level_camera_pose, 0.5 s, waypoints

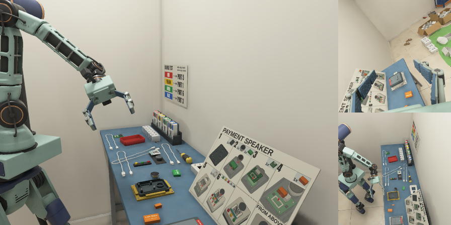R -174 173 707, 41 44 -80, -90 35 -27, 113. Base. Camera 1348, 0 22 98, 100 0 0
R457543427541544420410535473113 B500500500

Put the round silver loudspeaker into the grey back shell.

R456543427541544420410535473101
